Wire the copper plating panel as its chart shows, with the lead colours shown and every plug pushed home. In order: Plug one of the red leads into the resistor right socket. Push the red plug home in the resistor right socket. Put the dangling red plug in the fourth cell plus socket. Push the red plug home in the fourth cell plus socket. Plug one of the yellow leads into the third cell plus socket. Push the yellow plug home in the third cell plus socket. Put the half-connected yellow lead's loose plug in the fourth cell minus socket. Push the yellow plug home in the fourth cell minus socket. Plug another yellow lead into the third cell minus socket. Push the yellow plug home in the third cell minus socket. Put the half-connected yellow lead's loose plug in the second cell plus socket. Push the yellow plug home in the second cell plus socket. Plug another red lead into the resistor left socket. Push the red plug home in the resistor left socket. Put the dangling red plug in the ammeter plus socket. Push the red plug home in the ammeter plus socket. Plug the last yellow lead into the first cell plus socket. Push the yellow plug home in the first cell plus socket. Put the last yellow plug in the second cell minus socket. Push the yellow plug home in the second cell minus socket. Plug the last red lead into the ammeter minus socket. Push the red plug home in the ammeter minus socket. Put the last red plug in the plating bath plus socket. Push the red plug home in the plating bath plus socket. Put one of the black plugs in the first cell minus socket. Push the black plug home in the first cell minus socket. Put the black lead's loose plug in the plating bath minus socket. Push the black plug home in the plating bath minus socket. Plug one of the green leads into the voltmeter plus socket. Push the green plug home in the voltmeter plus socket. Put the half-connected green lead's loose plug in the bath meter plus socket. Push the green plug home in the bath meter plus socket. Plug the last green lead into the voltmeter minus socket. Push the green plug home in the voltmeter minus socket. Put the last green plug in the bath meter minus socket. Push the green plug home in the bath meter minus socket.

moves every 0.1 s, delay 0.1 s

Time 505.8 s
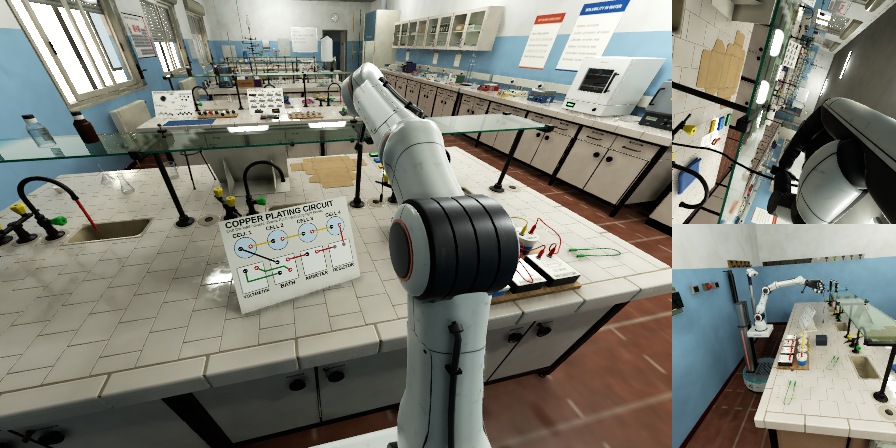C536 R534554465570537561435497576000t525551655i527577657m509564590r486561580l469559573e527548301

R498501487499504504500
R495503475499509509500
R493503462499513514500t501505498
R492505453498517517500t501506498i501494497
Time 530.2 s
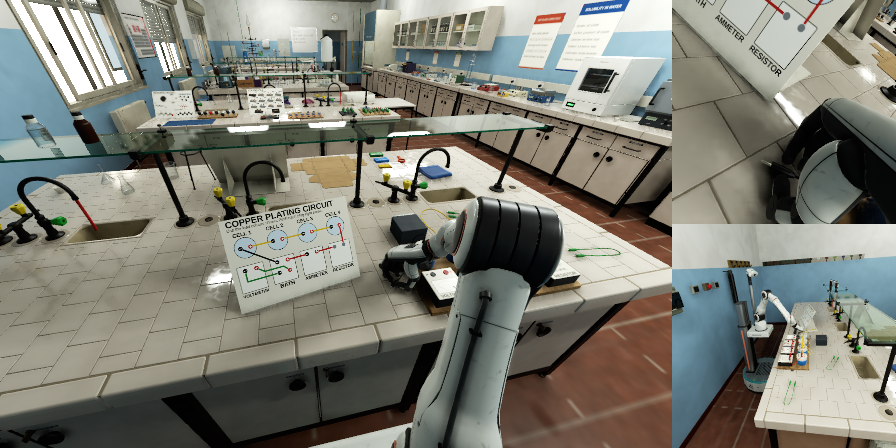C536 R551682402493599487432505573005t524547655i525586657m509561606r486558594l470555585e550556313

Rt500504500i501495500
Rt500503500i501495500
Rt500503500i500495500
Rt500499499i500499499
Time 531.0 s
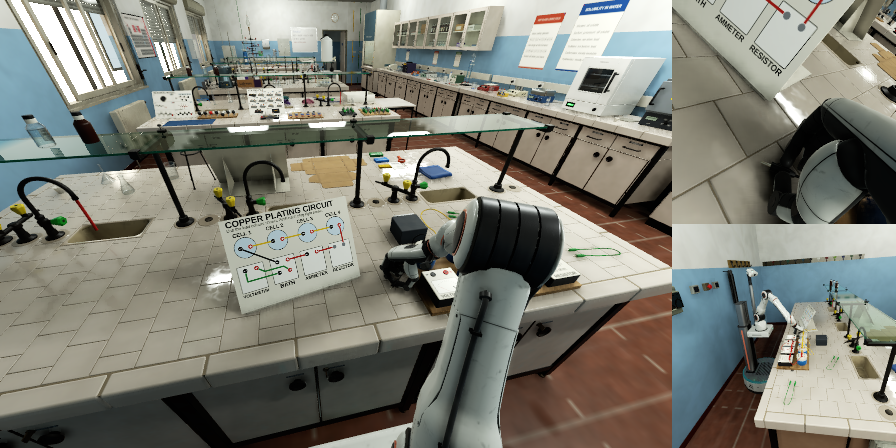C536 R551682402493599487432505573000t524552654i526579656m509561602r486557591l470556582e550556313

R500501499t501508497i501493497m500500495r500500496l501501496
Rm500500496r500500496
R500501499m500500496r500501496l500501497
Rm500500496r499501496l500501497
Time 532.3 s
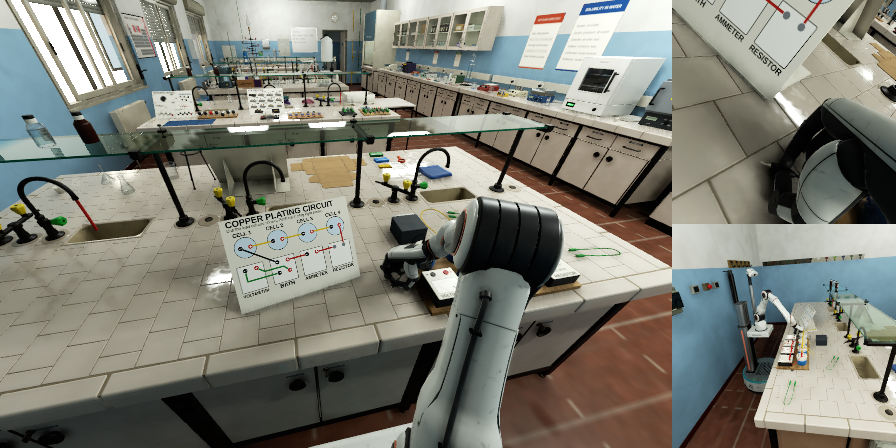C536 R551679402493599486433505574000t524552654i526579656m509564589r486560580l469559572e550555311

R496463500497508500500
R493453500496513501500
R491448500495517502500
R489447500495520502500
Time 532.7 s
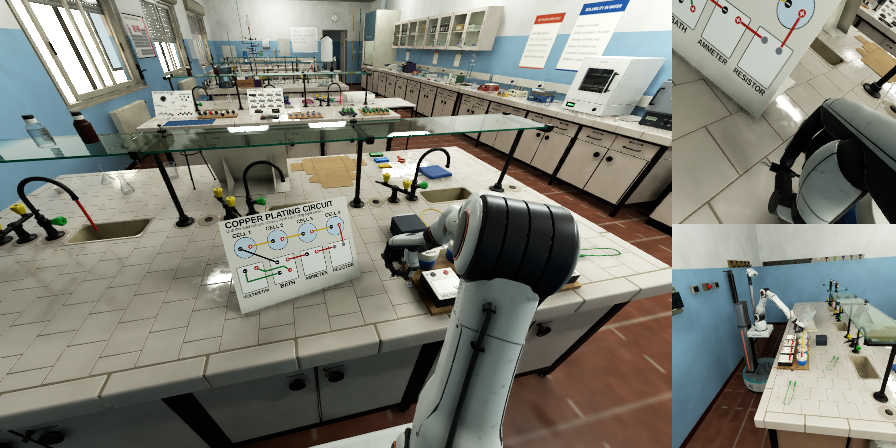C536 R548663403489598483446508584000t524552654i526579656m509564589r486560580l469559572e544549301

R489448501495522503500
R489449501496522504500
R490450500496522504500
R491450499497523505500
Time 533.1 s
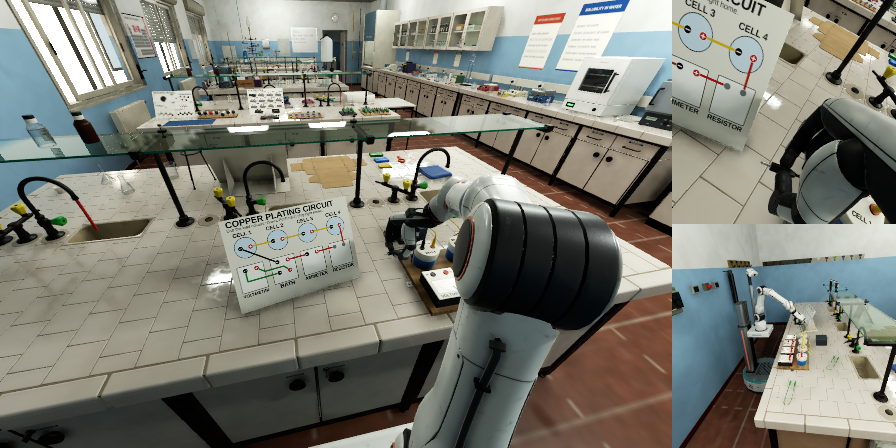C536 R543641404478596482476512596000t524552654i526579656m509564589r486560580l469559572e539544289

R492452499498523506500
R498458500497525509500
R505466501496527513500
R514476503496528517500
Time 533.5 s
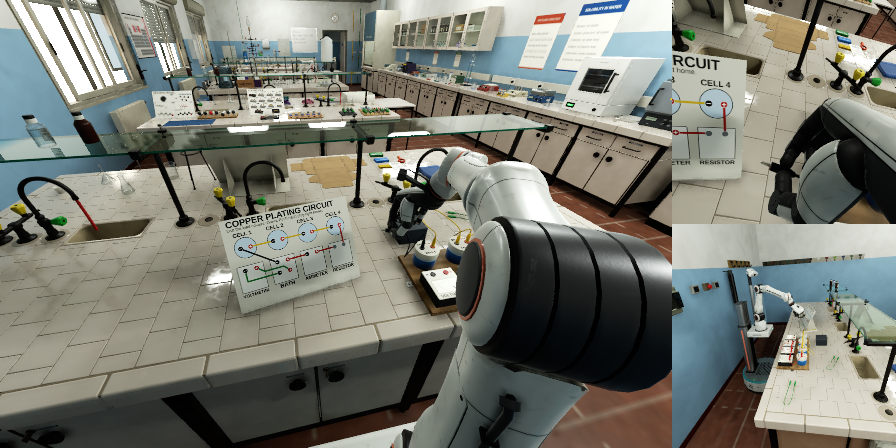C536 R541619405458590491516517597000t524552654i526579656m509564589r486560580l469559572e536542279

R521485504495528519500
R524490504494528520500
R524492503493528520500
R523492502493527520500
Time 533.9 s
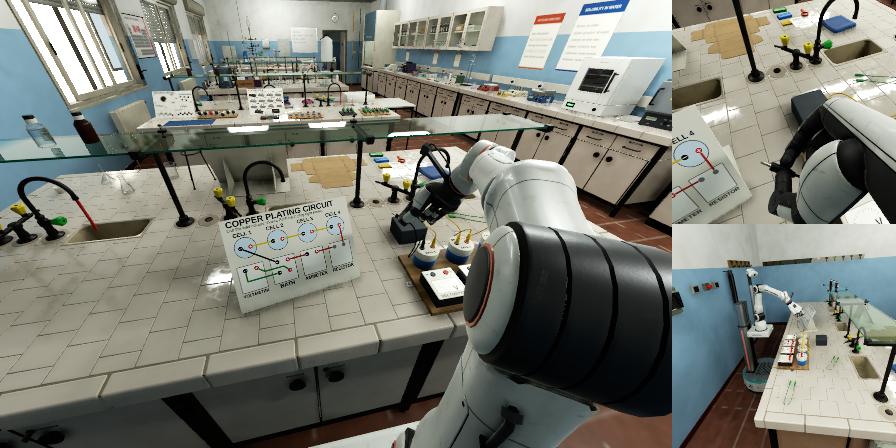C536 R548613407435576505545533583000t524552654i526579656m509564589r486560580l469559572e537542279

R522492502494527521500
R522492502494527521500
R521493501494527521500
R520493501494526521500
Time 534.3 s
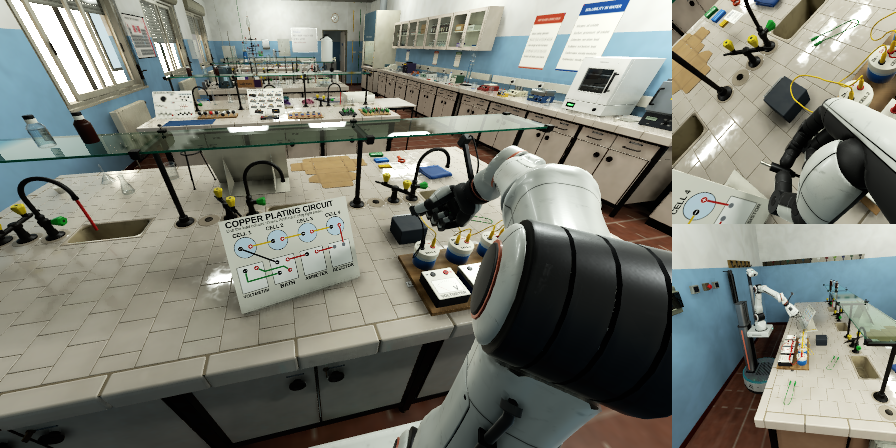C536 R558608410420551533560561552000t524552654i526579656m509564589r486560580l469559572e538542279

R520492502494526521500
R520492502493526521500
R518492502493525521500
R517492502494524521500
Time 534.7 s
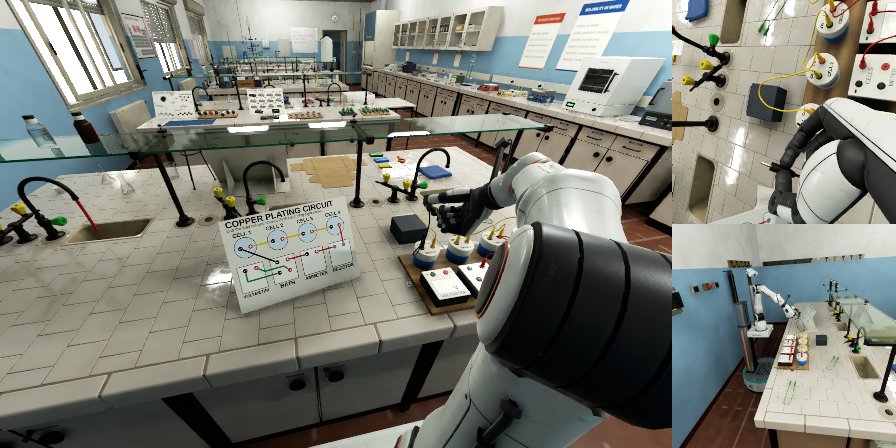C536 R566605412425532557554581525000t524552654i526579656m509564589r486560580l469559572e539542278

R517492502494524522500
R516491502494524522500
R516491503494523522500
R516490503495523522500
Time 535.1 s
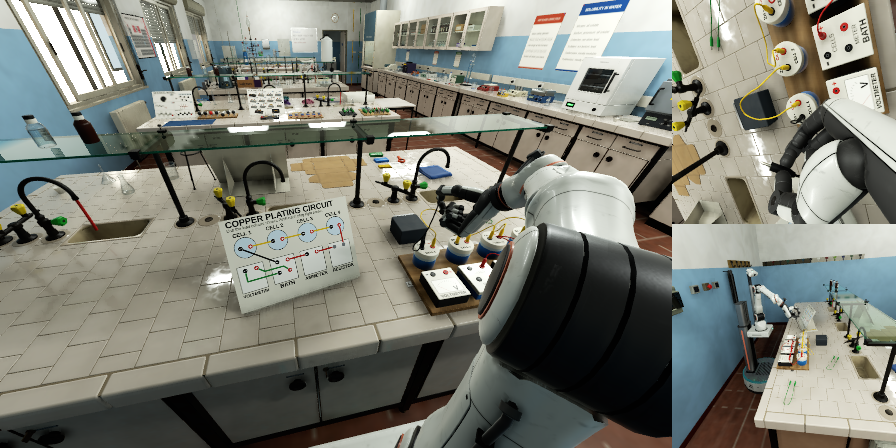C536 R576600415445514583524597499000t524552654i526579656m509564589r486560580l469559572e539541277

R516491503494523522500
R516493502494522523500
R516497502494521525500
R518506500493520527500
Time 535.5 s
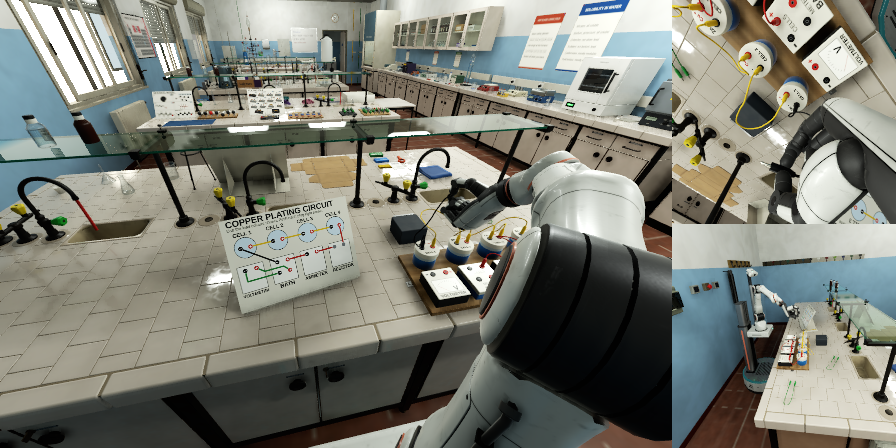C536 R585597418473509596485598487000t524552654i526579656m509564589r486560580l469559572e540542278

R519516497493518528500
R521527494493517530500
R521532492493515530500
R521535491493514531500
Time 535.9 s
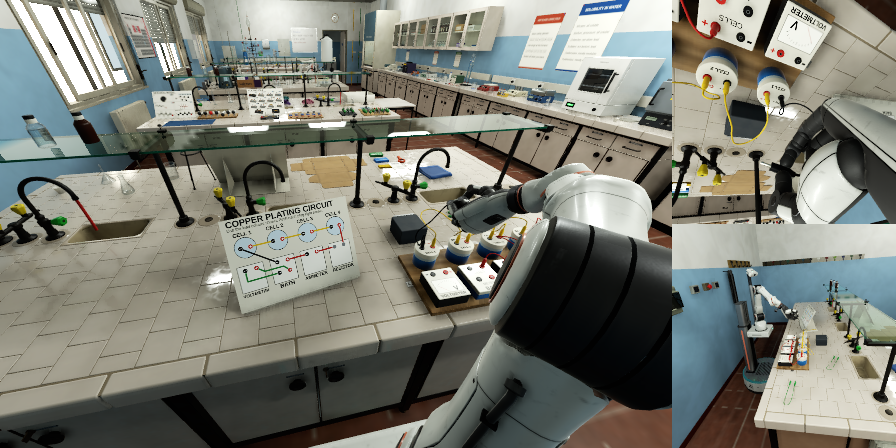C536 R595607416495514599440579486000t524552654i526579656m509564589r486560580l469559572e546543283

R521535491494514531500
R522535491495514531500
R521534491495514530500
R521536491496513530500
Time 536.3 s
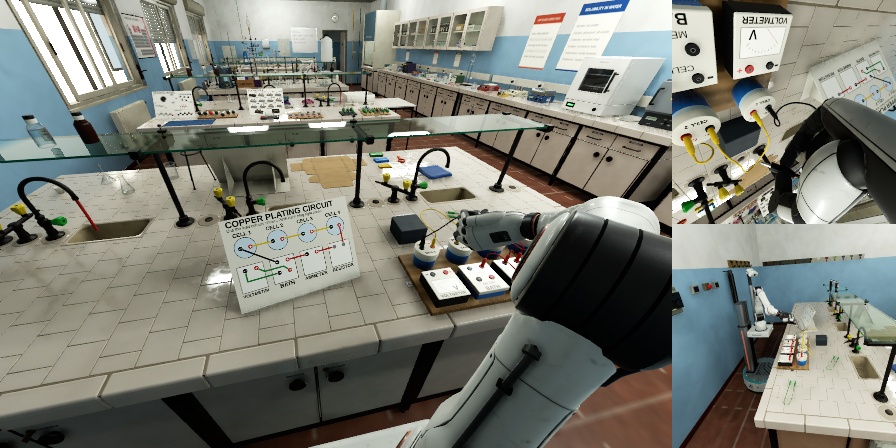C536 R604622412506523597411546495000t524552654i526579656m509564589r486560580l469559572e557547290

R520536492497512528500
R517537493497510522500
R511535495498508515500
R506531497499505510500
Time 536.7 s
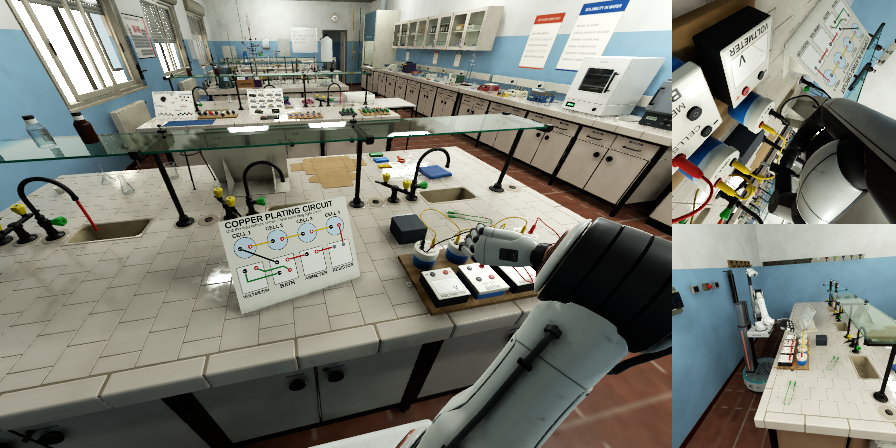C536 R613640409513533594401507511000t524552654i526579656m509564589r486560580l469559572e568554295

R503525497500503506500
R501514498500502502500
hold
hold
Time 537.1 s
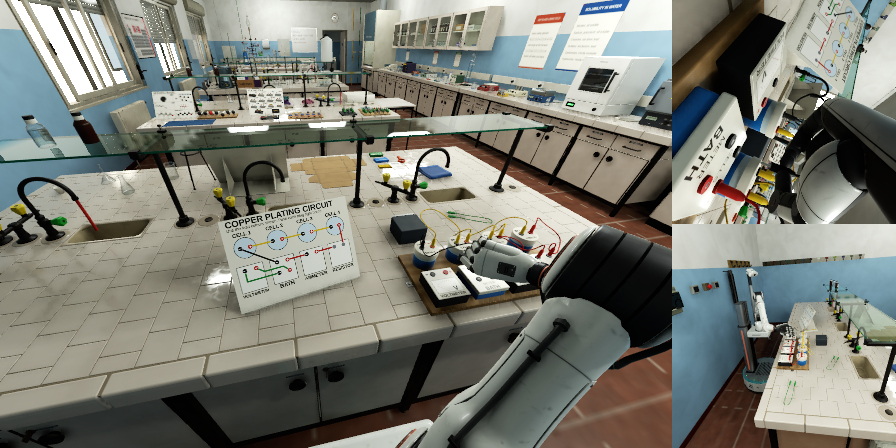C536 R614648408514534593401501514000t524552654i526579656m509564589r486560580l469559572e572557297

hold
hold
hold
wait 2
R499500500500501501500
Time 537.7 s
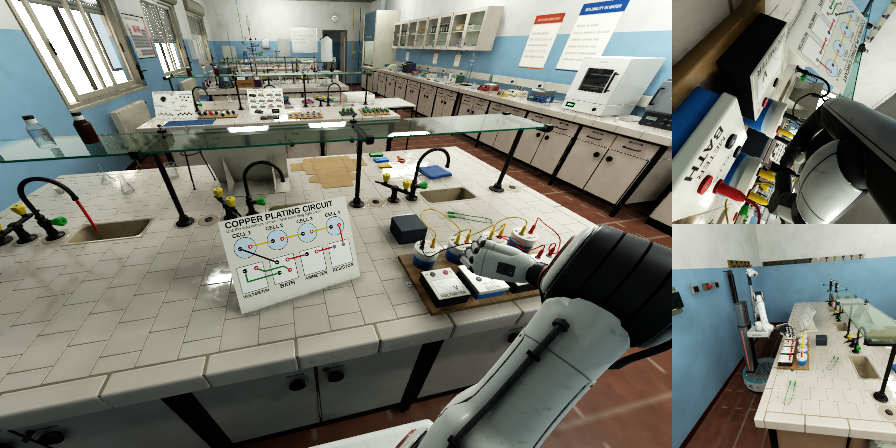C536 R614648408514534593401502514000t524552654i526579656m509564589r486560580l469559572e572557297

R499502500
R499504500500500501500
R499505500
R499505500500500501500
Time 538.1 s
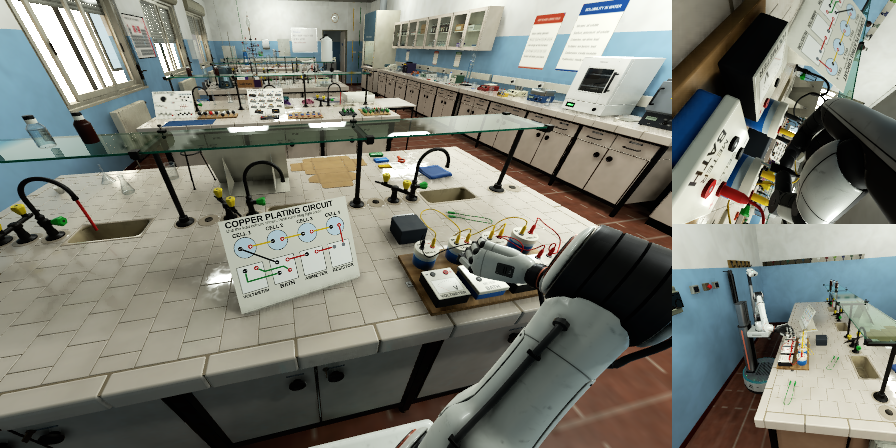C536 R614649409514534593401500515000t524552654i526579656m509564589r486560580l469559572e573557298

R499504500
R499504500501501501500
R499504500501501501500
R499505499500500501500
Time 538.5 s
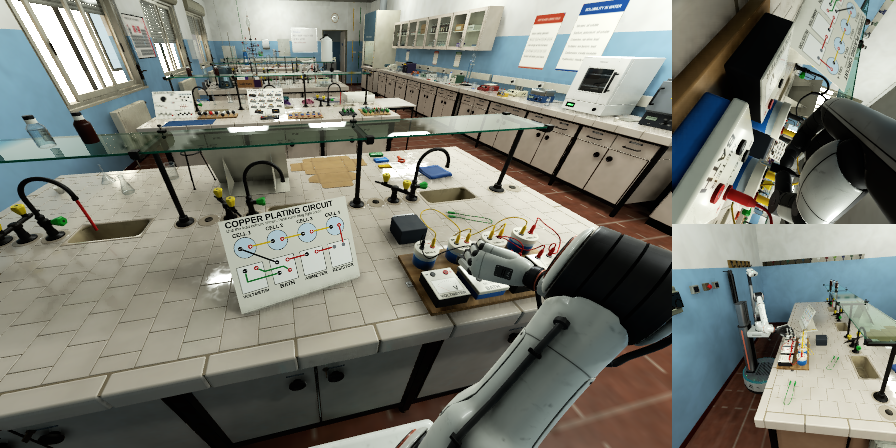C536 R614652409514534593401498515000t524552654i526579656m509564589r486560580l469559572e574558299

R500504499
R500504499
R499505500
R499505500
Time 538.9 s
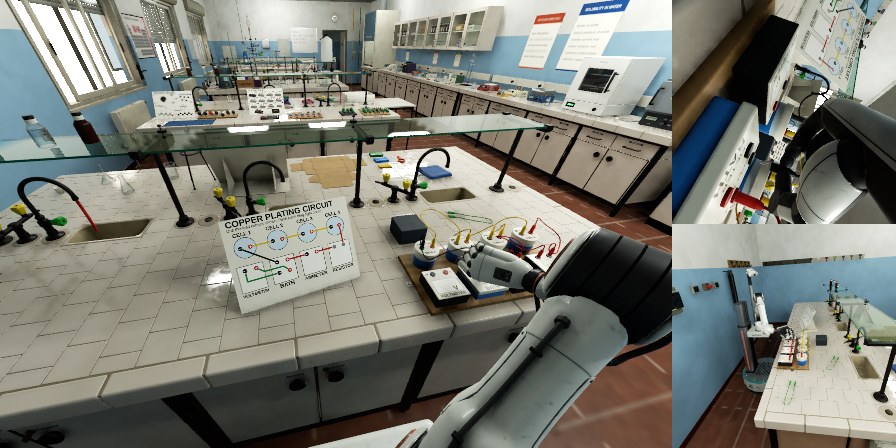C536 R614655409514534593401498515000t524552654i526579656m509564589r486560580l469559572e575560300

R499504499
R499503499
R499503499
R499503499
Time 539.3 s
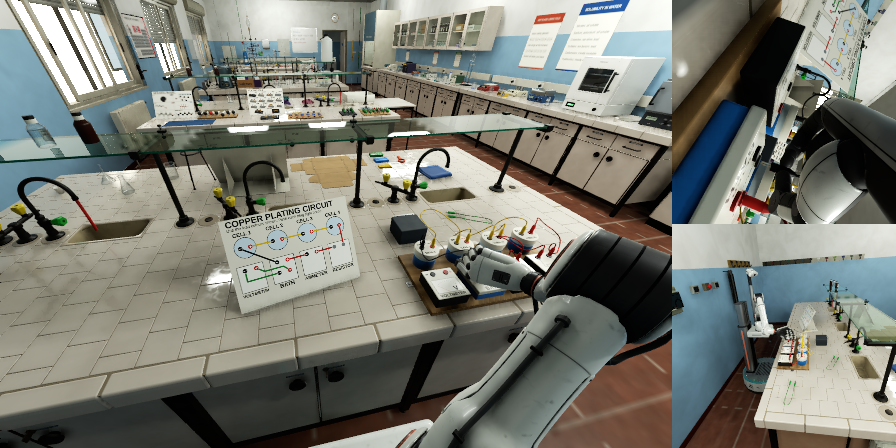C536 R614656409514534593401498515000t524552654i526579656m509564589r486560580l469559572e576560300

R499503499
R499503499
R499499499
hold
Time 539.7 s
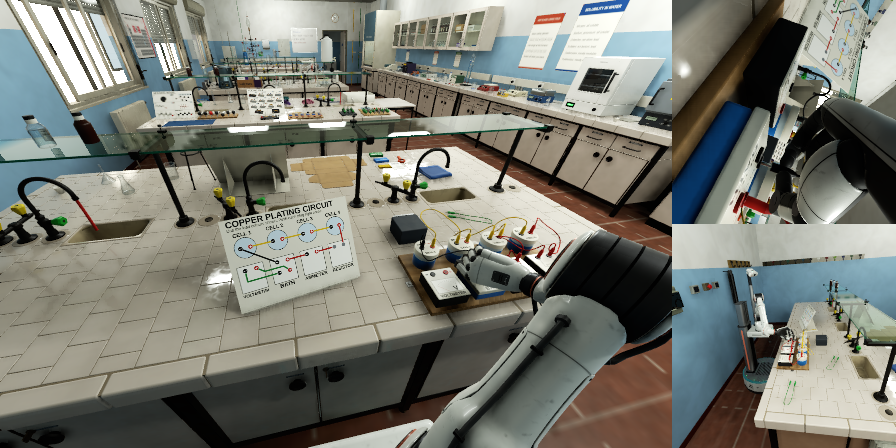C536 R614656409514534593401498515000t524552654i526579656m509564589r486560580l469559572e576561300

hold
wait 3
R499498500
R499496500
hold
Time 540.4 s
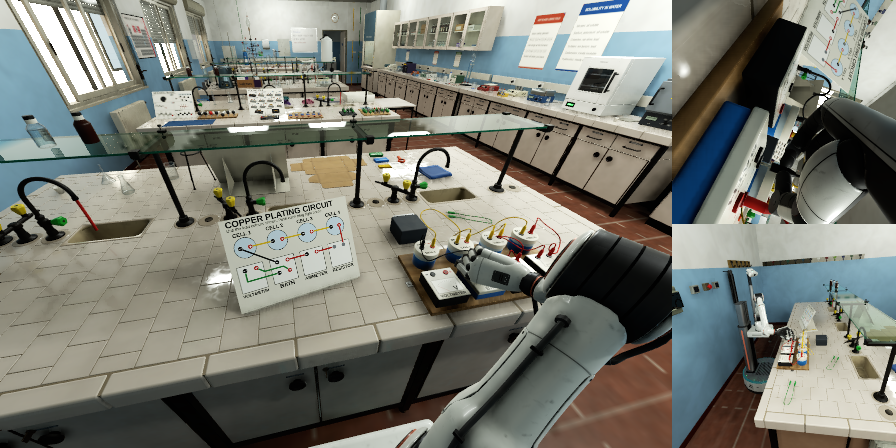C536 R614656409514534593401498515000t524552654i526579656m509564589r486560580l469559572e576560300

hold
hold
R500498499
R500498497
R500500497
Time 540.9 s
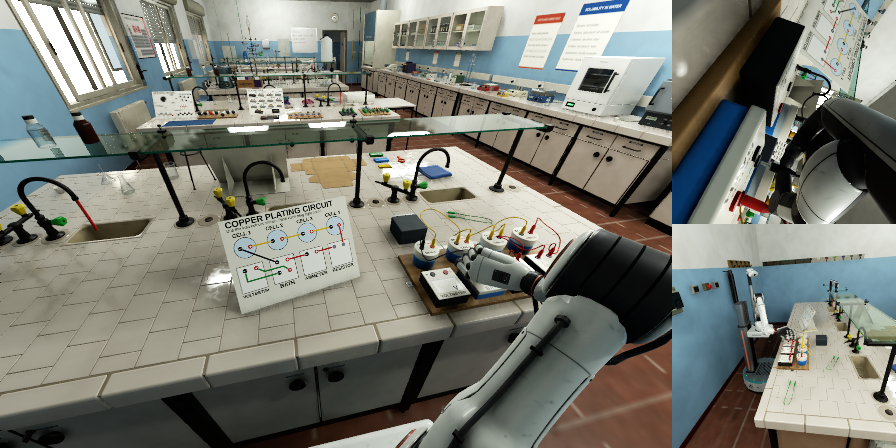C536 R614655409514534593401498515000t524552654i526579656m509564589r486560580l469559572e576560300

R500502498
R499502499
R499502498
R499502498
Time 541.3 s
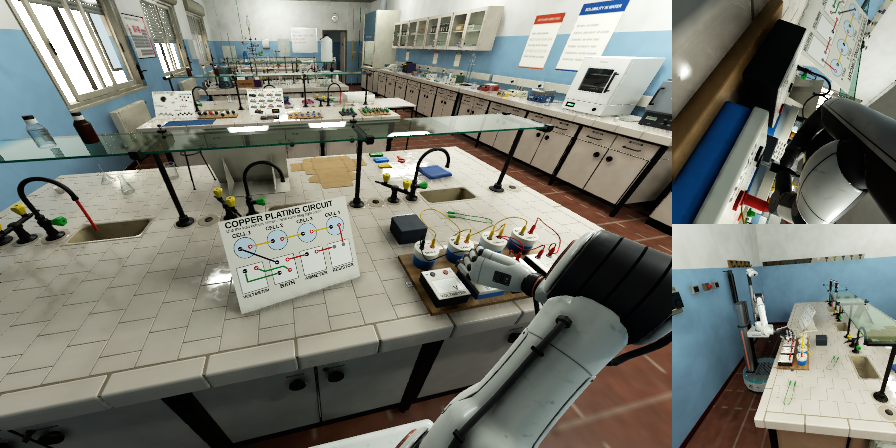C536 R614656408514534593401498515000t524552654i526579656m509564589r486560580l469559572e576560300

R499502498
R498503498
R499499499
hold
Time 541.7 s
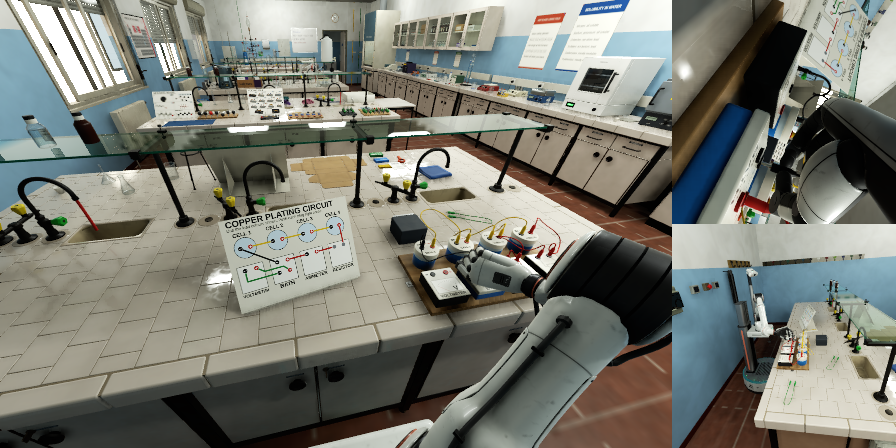C536 R614657408514534593401498515000t523553654i526579656m509564589r486560580l469559572e576560300

hold
hold
Rt503507497i502492496r499501499
hold
R499499499
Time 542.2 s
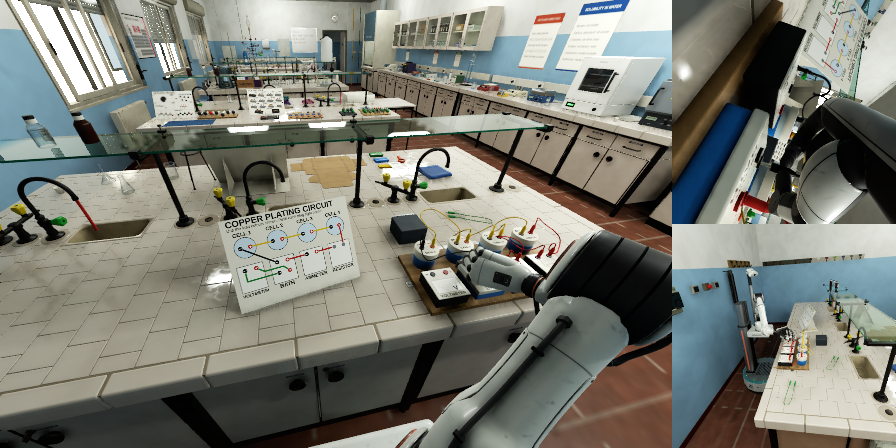C536 R614656408514534593401498515000t524552654i527579656m509564589r485561579l469559572e576560300

R499498498
R499497499
R499497499
hold
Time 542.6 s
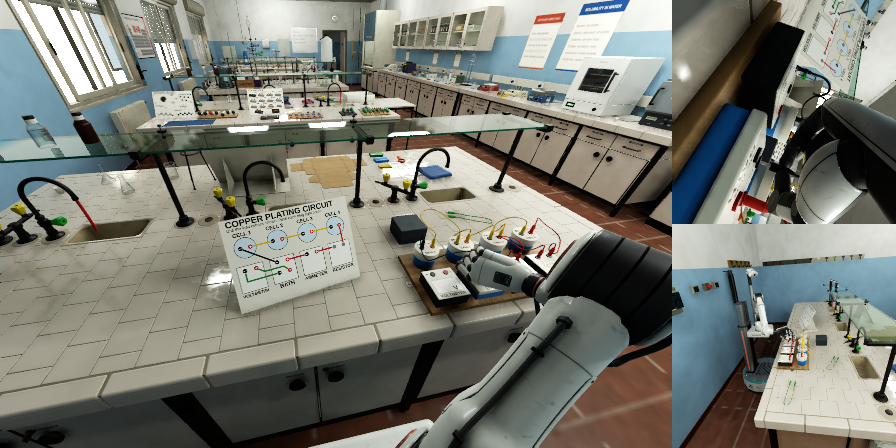C536 R614656408514534593401498515000t525552654i527579656m509564589r485561579l469559572e576560299

hold
R499499500
R499499501
R498498503
R498498505
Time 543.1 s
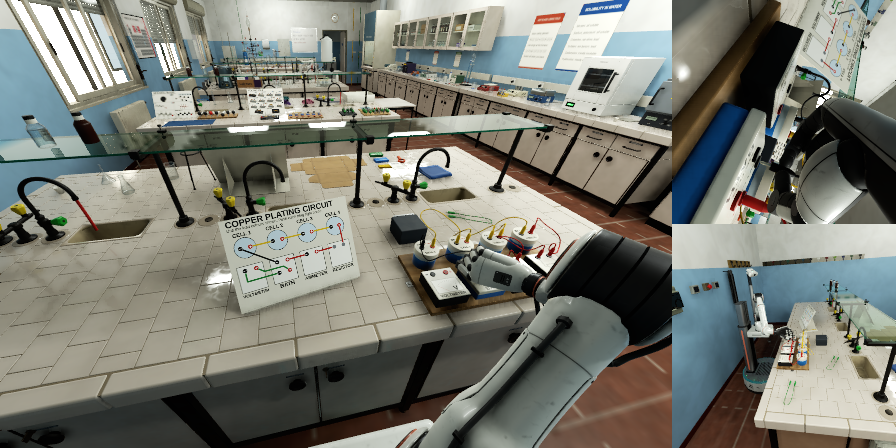C536 R614656408514534593401498515000t525552654i527579656m509564589r485561579l469559572e576560300

R498498505
R499500503
R500502500501501499500
R500503499
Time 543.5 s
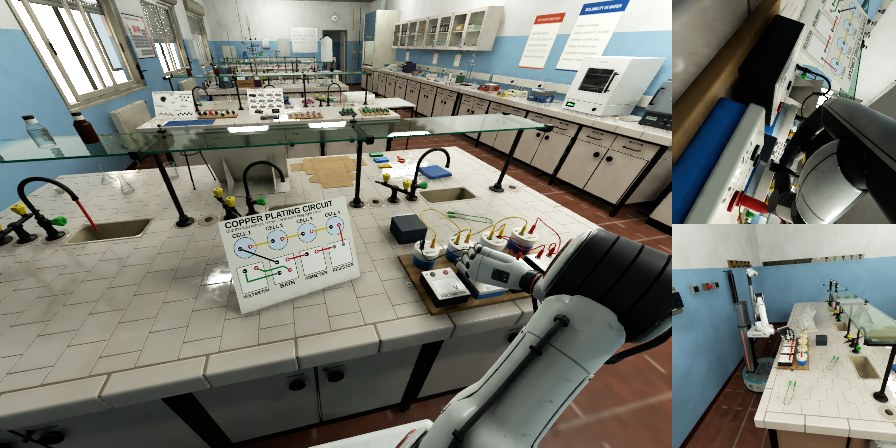C536 R614656410514534593401498515000t525552654i527579656m509564589r485561579l469559572e576560300

R499502498
R499502498
R499502498
R499502499
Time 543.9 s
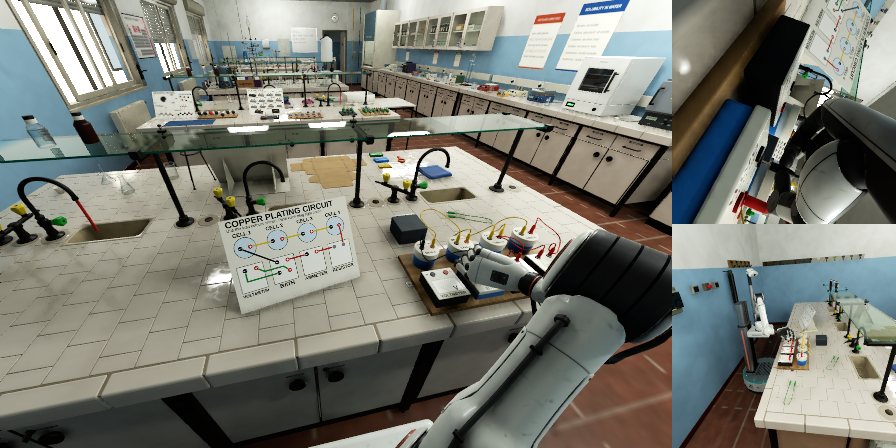C536 R614657410515533593401499516000t525552654i527579656m509564589r485561579l469559572e576561301

R499502499
hold
hold
R499501499t501508497r500501500
R499502498
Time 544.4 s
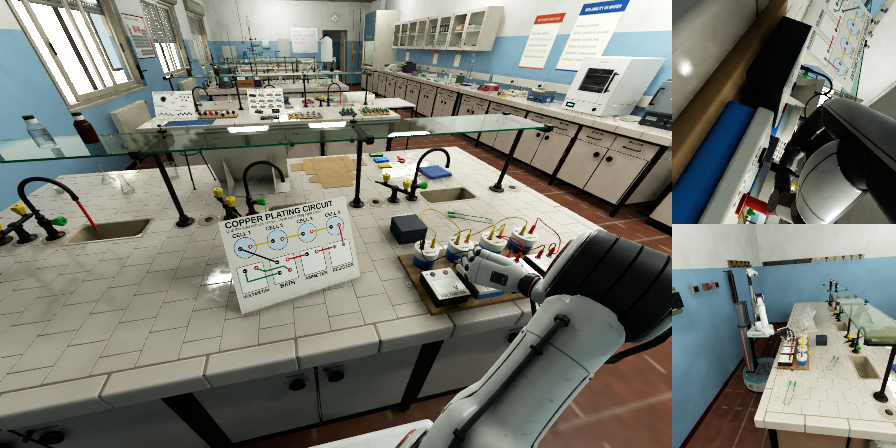C536 R614657410515533593401499516000t525552654i527579656m509564589r485561579l469559572e576561301

R499503497
R499504497
R499506498
R499507499
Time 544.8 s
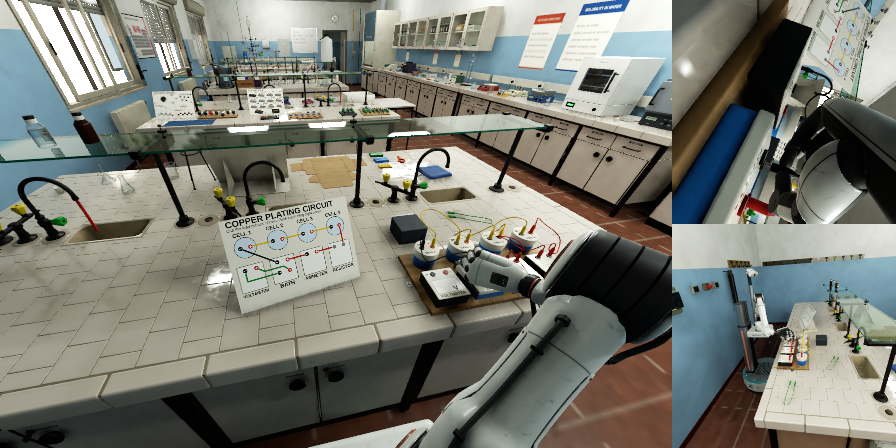C536 R614658409515533593401499516000t524552654i527579656m509564589r486561579l469559572e577561301

R499506500
hold
hold
hold
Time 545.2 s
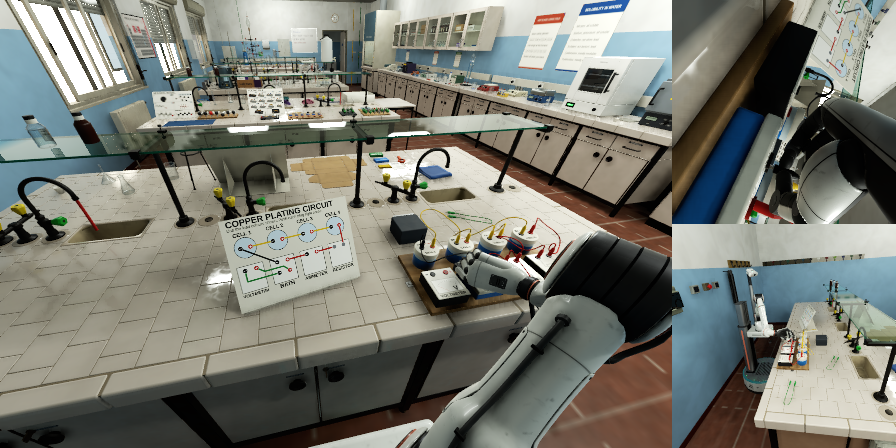C536 R614660409515533593401499516000t523553654i527578656m509564589r486561579l469559572e577562301

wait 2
R499501500t501504498i500496498
Rt499500500i500499500
R499500500t500499500i500501500
R499497500t500498500i500502500
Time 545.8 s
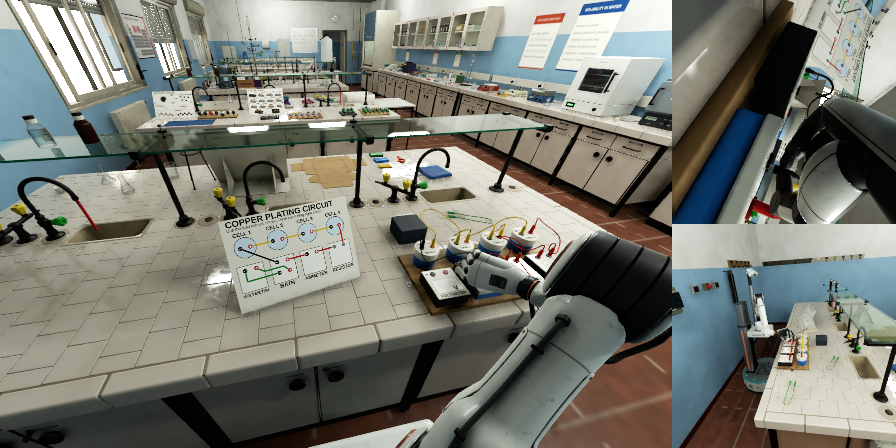C536 R614660409515533593401499516000t522552654i527579656m509564589r486561579l469559572e577562301

R499490500t501498500i500503500
R499483499
R498479499
R498480499i500502500m500499506r500497504l501498505
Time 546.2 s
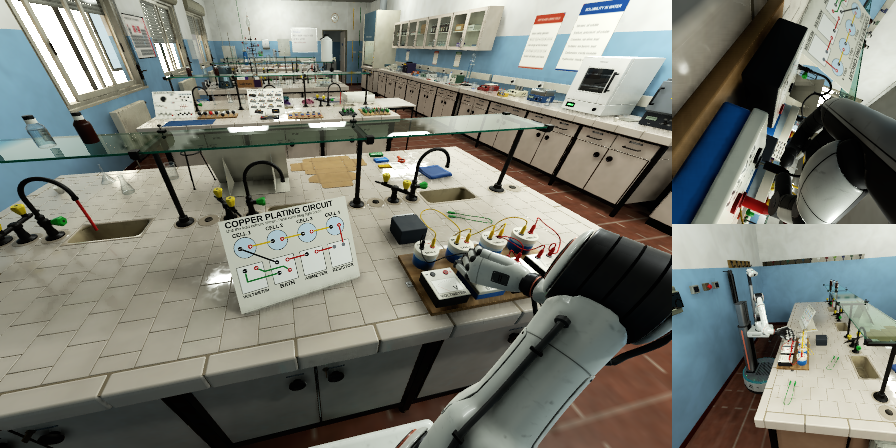C536 R613654409515533593401499516001t523550654i527582656m509564589r486561579l469559572e575559299

R499488499i499502500m500498510r501496505
Rt501500501m500498511r500498508l501498508
Rt501500501m500500508r500499505l501499506
Rm500499504l500500504
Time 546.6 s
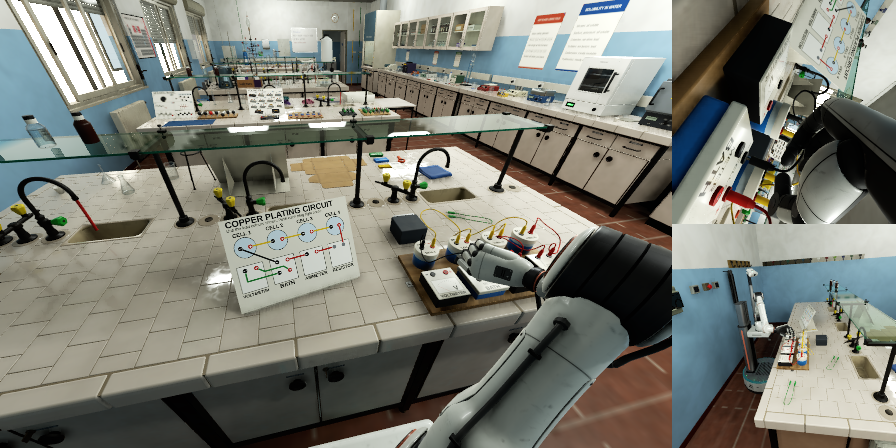C536 R613651408515533593401499516002t524550655i526584656m509561602r486558588l470556580e573558298

Rt500503500i500498500m500500504r500499506l501499504
Rt500505500i500496501
R498500500t500505500i500496501r500500504
Rt500504500i500495500
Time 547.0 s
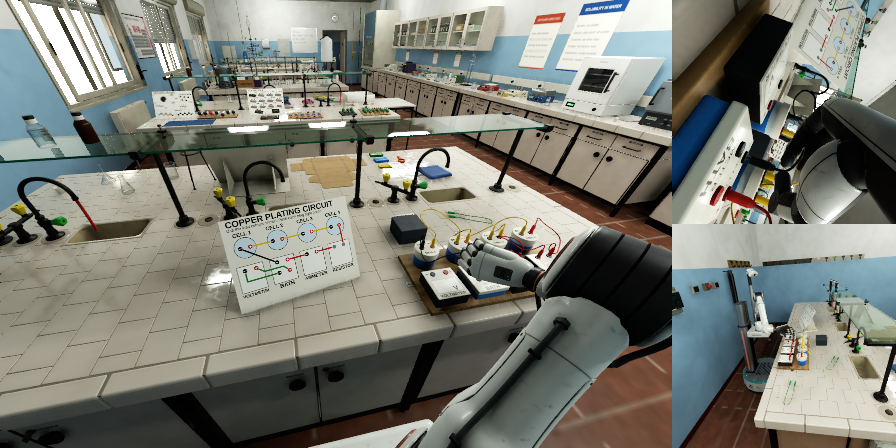C536 R613651409515533593401499516000t524554655i526581657m509561605r486557593l470555584e573558298

R499500499t500503500i501494500
R500501499t500503500i501494500
R499503499t500504500i501494499
R499505499t501504499i501494498
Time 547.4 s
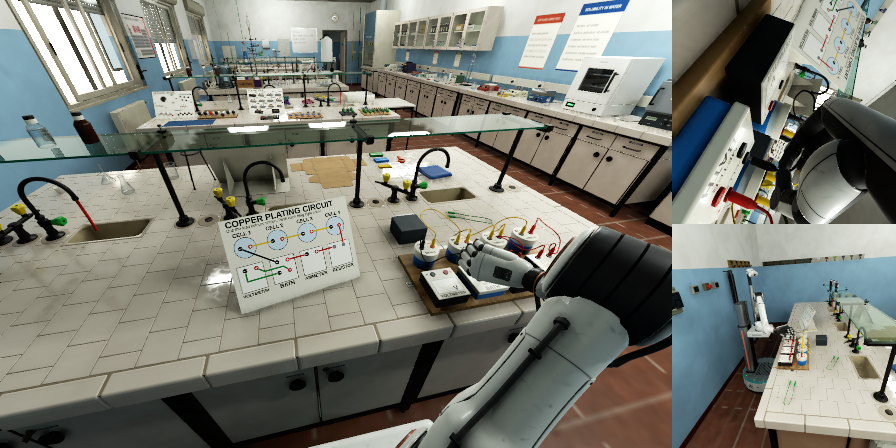C536 R613652409515533593401499516000t523557655i526576658m509561605r486557594l470555584e574558299

R499506499t501505499
R499506500t502503498i501496498
R499507500t503506497i501493496m500500496r500501497l500501497
R499509499t504510495i502490494m500499495r500500496l501500496
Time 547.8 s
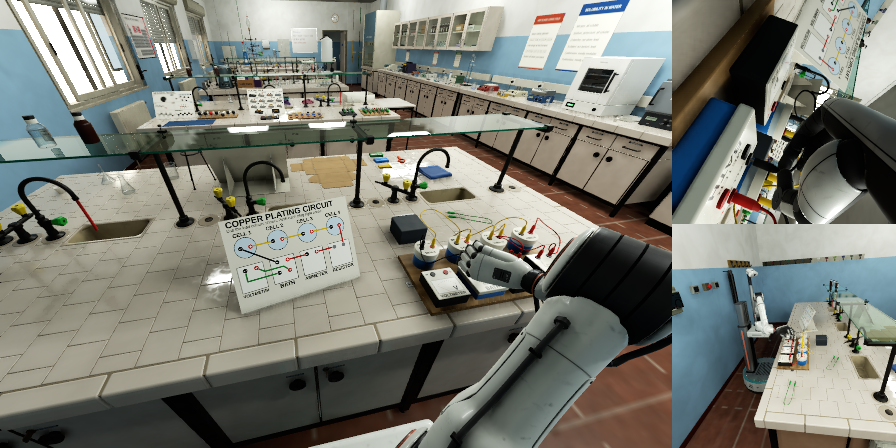C536 R614653409515533593401498516000t522557655i527575658m509561604r486557593l470556584e575559299

R499510499t504510495i502489494m500500495r500500496l501501496
R499511499m500500495r500500496l501501496
R499510500i501490494m500500495r500500496
R499512500m500500496r500501496l500501497
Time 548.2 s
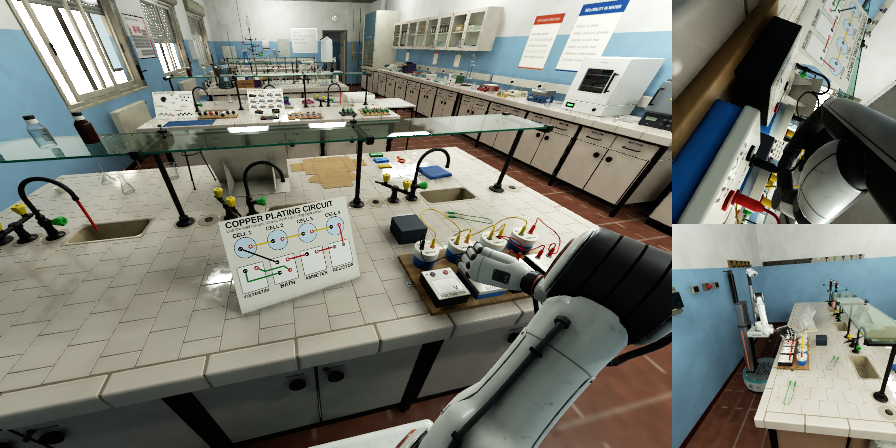C536 R614654409515532593401499516000t522557655i526575657m509561596r486557587l470557578e575559300

R498514500m500500496r500501496l500501497
R498516500498499501500m500500496r500501496l500501497
R500500501500500500500m500500496r499501496l500501497
Rm500501497l500501497
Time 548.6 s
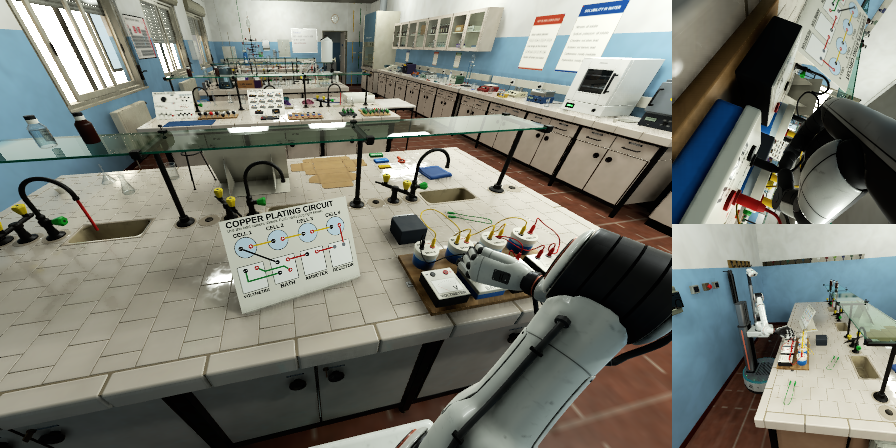C536 R614654409515533593401498516000t522557655i526575657m510561592r486558582l470558574e575559300

Rm500502498r499502498
Rm500502498l500501499
Rr500502499
Rr500502499
R499500500
hold
R499500500
